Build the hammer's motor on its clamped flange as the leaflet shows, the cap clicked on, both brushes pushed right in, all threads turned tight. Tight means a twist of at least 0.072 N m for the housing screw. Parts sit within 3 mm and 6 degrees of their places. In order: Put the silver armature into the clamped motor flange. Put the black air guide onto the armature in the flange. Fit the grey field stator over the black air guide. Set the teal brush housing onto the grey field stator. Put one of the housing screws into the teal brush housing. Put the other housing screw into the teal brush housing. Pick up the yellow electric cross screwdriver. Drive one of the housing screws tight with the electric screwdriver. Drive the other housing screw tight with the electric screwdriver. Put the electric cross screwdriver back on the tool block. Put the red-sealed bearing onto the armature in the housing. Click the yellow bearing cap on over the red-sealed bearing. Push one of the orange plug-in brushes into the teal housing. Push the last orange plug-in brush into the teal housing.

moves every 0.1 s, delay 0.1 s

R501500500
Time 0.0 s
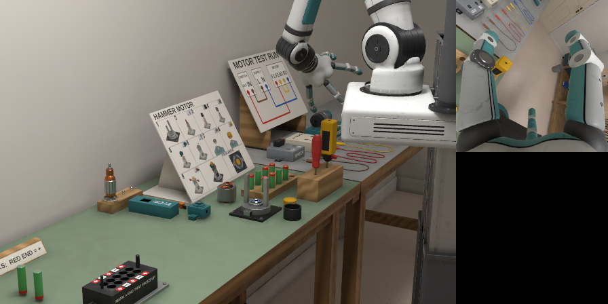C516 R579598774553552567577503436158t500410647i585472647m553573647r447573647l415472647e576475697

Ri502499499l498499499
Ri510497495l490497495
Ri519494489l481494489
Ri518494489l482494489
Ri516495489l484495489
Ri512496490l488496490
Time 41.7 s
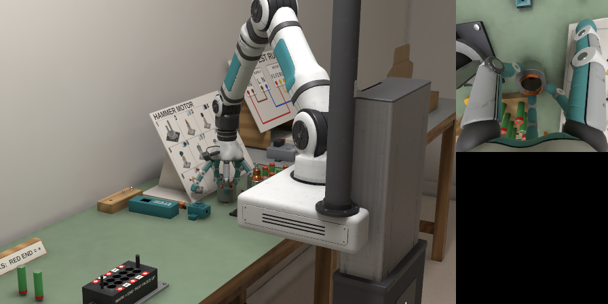C516 R502675764500600500502500600052t500464646i598468641m519526646r481527646l401468640e531538701

R508465491502503501500
R510455487502504501500m487482490l506502503
R512449485502505501500i497501501
R513448484503505501500
R514449483502505501500
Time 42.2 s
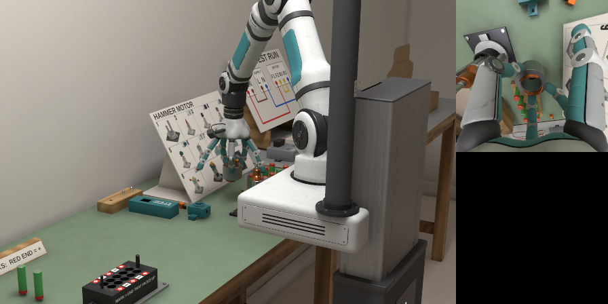C516 R507654759498600504509496599052t500464646i593470644m519526646r481527646l410470644e538526688

R516451481501505501500i497501501
R521457476500505500500
R525466471498505499500
R528485469496505499500
R526506471495503498500
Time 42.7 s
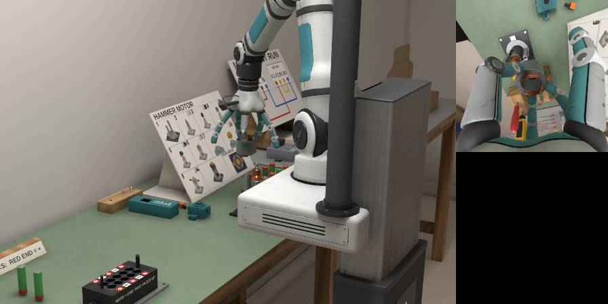C516 R517632746498600504519496598052t500464646i590471645m519526646r481527646l410471645e549516665

R517523482496502498500
R506530493
R500529499
R500523500
R501512500
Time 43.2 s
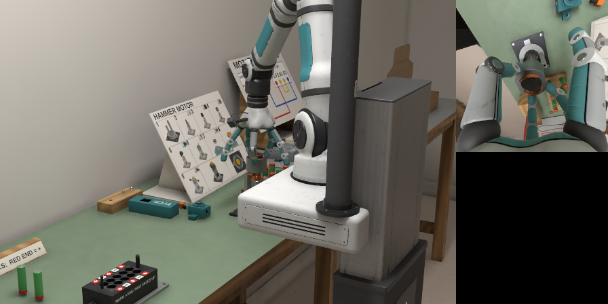C516 R523646740500600500521500598052t500464646i590471645m519526646r481527646l411471645e550516666

hold
hold
hold
R500498499
hold
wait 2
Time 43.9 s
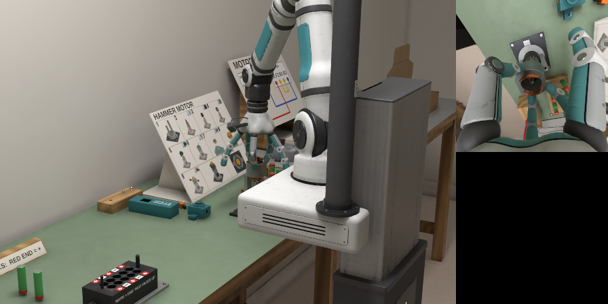C516 R523648740500600500521500598052t500464646i590471645m519526646r481527646l411471645e549517669

R501498500500499500500
R501499501499499500500
hold
R501500501
R501500500
R501502499
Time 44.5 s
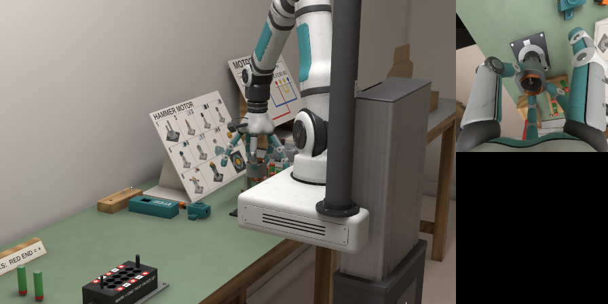C516 R523648740500600499520501598052t500464646i590471645m519526646r481527646l411471645e549517670

R500503499
R500504500
R501504500
R501504500m488482491r515480488
R500504499
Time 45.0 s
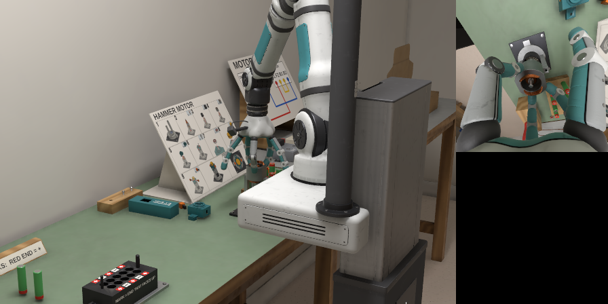C516 R523651740500600499520501598052t500464646i590471645m519526646r481527646l411471645e548518672

R500504499
R500504500
R501504500
R501504500
R500504499
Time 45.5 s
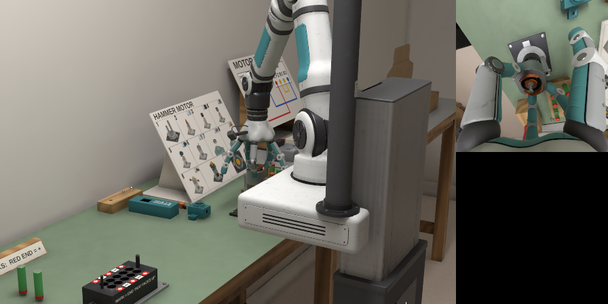C516 R523654740500600499520501598052t500464646i590471645m520526646r481527646l411471645e547518674

R500504499
R500504500
R500504500
R500504500
R500504500
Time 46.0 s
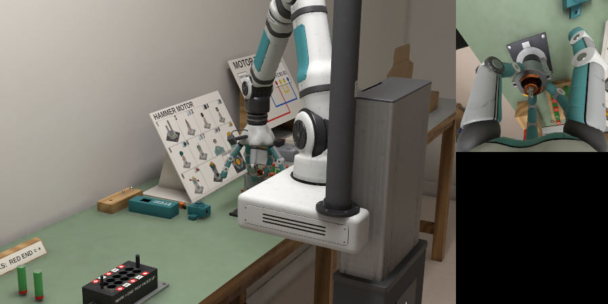C516 R523657740500600499520501598052t500464646i590471645m520526646r481527646l411471645e546519676

R500504500
R500504500
R500504499
R500504499
R500503500
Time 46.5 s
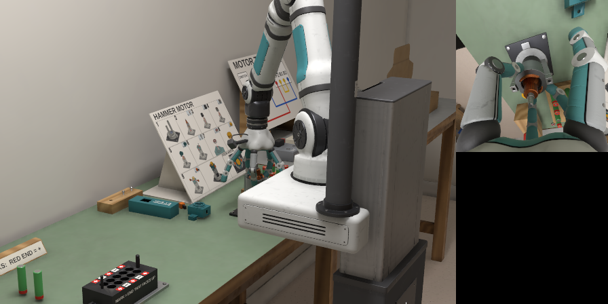C516 R523660740500600499520501598052t500464646i590471645m520526646r481527646l411471645e546520678

R501501500
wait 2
R500500500t501522491m489485493r512482491
Rt500510497m495494498r505492497
Rt500499500m500500501r501500500
Rm501500500r500501500
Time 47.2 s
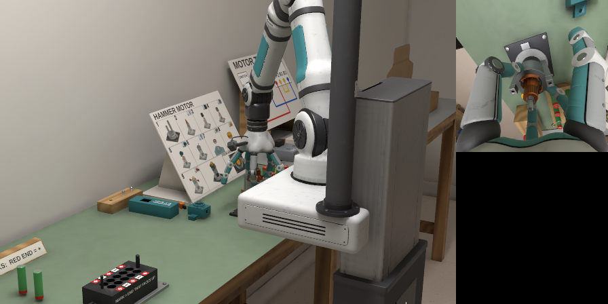C516 R523662740500600499520501598053t500463646i590471645m520526646r481527646l411471645e545521679

Rm501501500
Rt500500499r500501499
Rt500499500m501502500r499502500
Rt500494500i505498497m504506500r495506500l495498497
Rt500492500i512496493m505507500r494507500l487496493
Rt500494500i513496492m504506500r495505500l487496492
R501499499t500499500i516495490l487496492
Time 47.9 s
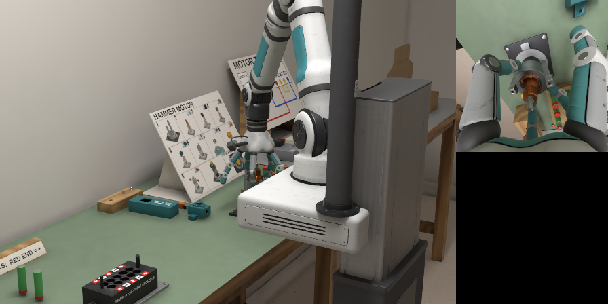C516 R523662740500600499520501598066t500457646i594470642m524532647r477533646l406469643e545521679

Ri512496492l488496491
Ri509497493m500501500l490497492
Ri504499496
Ri502499498
Ri504499496l497499497
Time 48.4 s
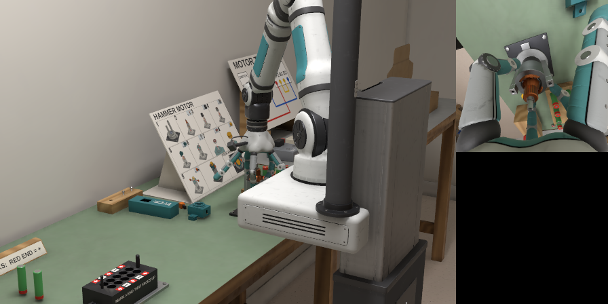C516 R523662740500600499520501598072t500456646i610464632m526535647r474535646l390464631e545521679

Ri504499496
Ri503499497
R500491500i503499497
R500480500i502499498
R501467499i503499497
R501457499500499500500
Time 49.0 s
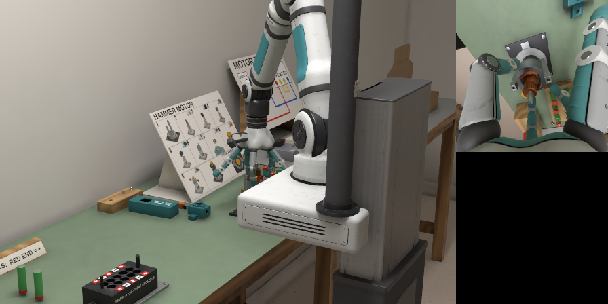C516 R523658740500600499520501598072t500456646i611464631m526535647r474535646l389464631e546519677

R497461498502491501500
R491474497505481502500
R487485496507474502500
R486491496508472502500
R487494496509472501500
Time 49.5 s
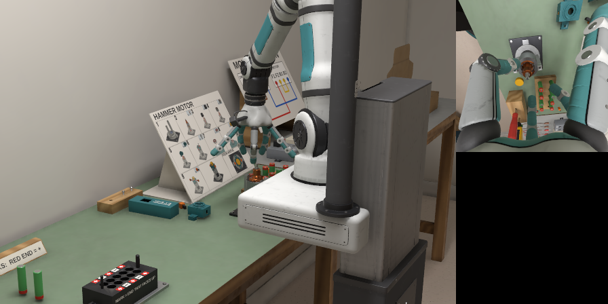C516 R519642739497600506496494600072t500456646i611464631m526535647r474535646l389464630e551515662

R488495496509474500500
R490496497507479500500
R493497498505485500500
R496498499503492500500
R499499499501497501500
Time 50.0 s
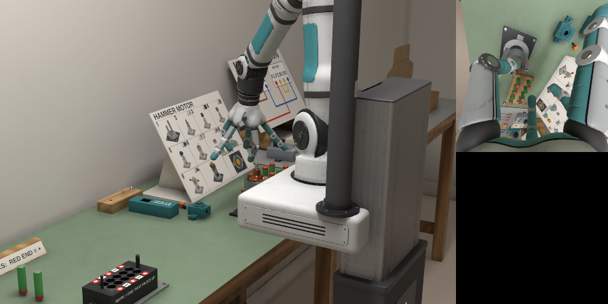C516 R513639738492598517455481587072t500456646i611464631m526535647r474535646l389464630e553514656

hold
hold
hold
Rt500496502i499500500m503504501r497504502l501500500
Rt500482504i492503506m511515503r489515504l508503506
Rt500467503i482506512m520528503r480528503l518506512
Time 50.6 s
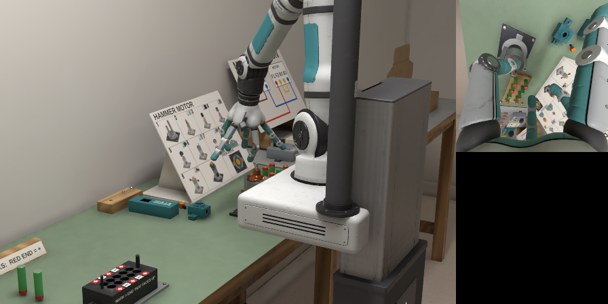C516 R513639738491598518453480586073t500455647i611464631m526536647r474536646l389464631e553514655

Rt500462499i479507512m523532499r477532499l521507512
Ri484505508m518525497r482525496l516505508
Rt500484497
hold
Rt500497499
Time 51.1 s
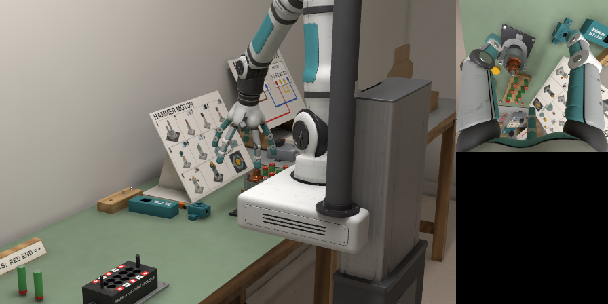C516 R513639738491598518453480586158t500413648i586472647m552571648r448571647l414472647e553514655

R500500500t500503500i499500500m500499500r500499500l501500500
R495502499499495498500t500510500i496501500m497496500r503496500l504501500
R487505497498490497500t500512500i493502500m495494500r505493501l507503500
R480510496497484496500t500510499i491503499m494492499r506492499l509503499
R475512495497478495500t500507499i490503499m494492499r506491499l510503499
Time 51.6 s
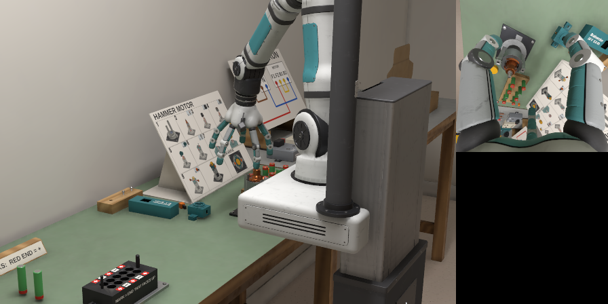C516 R510640737492598516447482583152t500419647i581474647m550569647r450569647l419473647e551514657

R475513495497474495500t500505499i491503499m494492499r506492499l510503499
R477514495498472497500t500504500i490503500m494492500r506492500l510503500
R481514495500472498500t500504500i490503500m494491500r506491500l510504500
R484513496502472499500t500505500i489504500m493491500r507491500l511504500
R487512496503472499500t500507500i489504500m493490500r507490500l511504500
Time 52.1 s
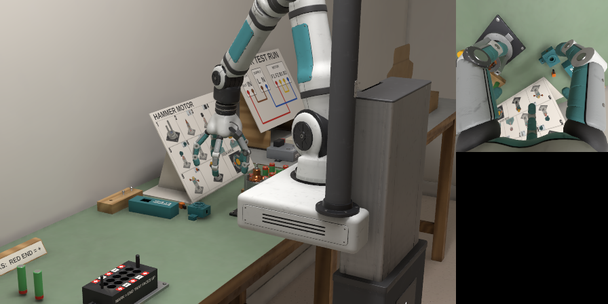C516 R497648734494599509414490549125t500428646i566478647m541556647r459556646l434478646e544517666

R490512496504472499500t500508500i489504500m493491500r507490500l511504500
R492512497505472500500t500508500i489504500m493490500r507490500l511504500
R492512497505472500500t500508500i489504500m493490500r507490500l512504500
R492511498505472499500t500508500i489504500m493490500r507490500l512503500
R492511498506472499500t500509500i490503500m494491500r506492500l510503500
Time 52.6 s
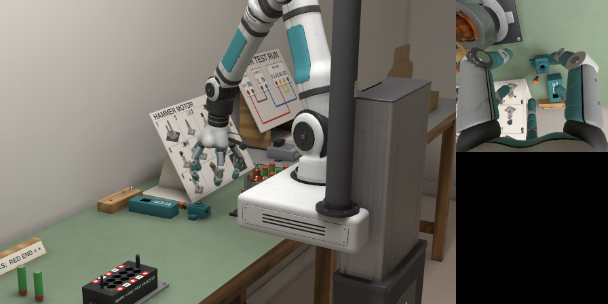C516 R491655733490599513400490498094t500439646i550484647m531543647r469542646l450484646e540518669

R492512497506472499500t500510500i495501500m497496500r503496500l505501500
R492511497507472498500t500510500i496501500m498497500r502497500l504501500
R492511497507472498500t500511500r501499500
R492512497507472498500t500504499i491503498m494492498r505493498l508503498
R493511498507474498500t500501500i499500500m499499500r500500501l500501500
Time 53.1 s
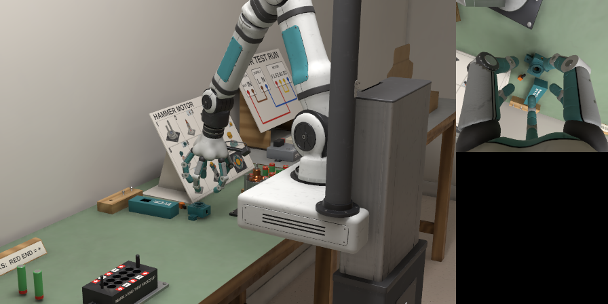C516 R486661731485597518415497448072t500453647i541487647m525535647r475534646l459487646e536520672

R494510498506476497500t500501500r500501500l499500500
R495508498505480498500t500507499i494502498m496495498r504495498l506502498
R496506499504485499500t500500501i501500500m501502500r499501500l499499500
R499503499503491499500t500501501l498499501
R500501499t500499501
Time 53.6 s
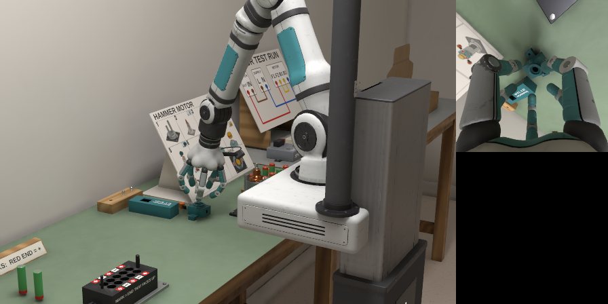C516 R482666731481596521443507418061t500459646i536488645m522530645r478530645l464489645e532522675

hold
hold
R500502501496500497500
R499505502492500494500
R498509503489500491500
